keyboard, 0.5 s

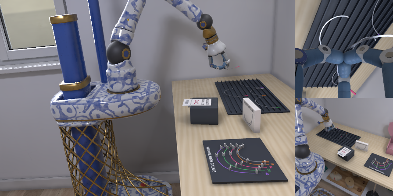R 350 336 1287, 38 92 7, 92 -37 -13, 0, tips 0 -9 133, 7 4 133, -6 4 133. Base. Camera 480, -3 33 94, 99 10 0

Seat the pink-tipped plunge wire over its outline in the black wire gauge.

> a26 r20 s113 k8 q2 l10 x1
